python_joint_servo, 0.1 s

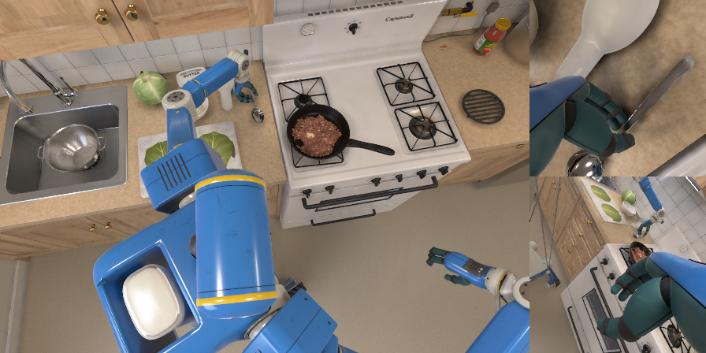R joints 49 68 -26 84 115 -100 -71, 530 -313 1196, 0 0 -100, -17 99 0, 38, tips 15 20 124, 21 74 125, 4 74 125. L joints 14 69 -17 60 79 -80 136, 480 618 928, 54 -34 -77, 72 -27 63, 16, tips 15 -31 125, 21 -63 125, 4 -63 125. Torso joints 750. Base. Camera 105 -109 2054, 18 31 -93, 85 -53 -1
right.servo_j([0.850, 1.189, -0.457, 1.473, 2.005, -1.741, -1.239])
right.gripper.move(0.038)
right.move_thumb(0.015, 0.020, 0.124)
right.move_index(0.021, 0.074, 0.125)
right.move_middle(0.004, 0.074, 0.125)
left.servo_j([0.251, 1.202, -0.294, 1.052, 1.383, -1.402, 2.366])
left.gripper.move(0.016)
left.move_thumb(0.015, -0.031, 0.125)
left.move_index(0.021, -0.063, 0.125)
left.move_middle(0.004, -0.063, 0.125)
torso.move(0.750)
base.move(0.000, 0.000, 0.000)

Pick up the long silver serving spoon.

right.move_thumb(0.016, 0.020, 0.124)
left.servo_j([0.250, 1.201, -0.294, 1.051, 1.382, -1.400, 2.365])
left.gripper.move(0.006)
left.move_thumb(0.015, -0.037, 0.125)
left.move_index(0.021, -0.058, 0.125)
left.move_middle(0.004, -0.058, 0.125)
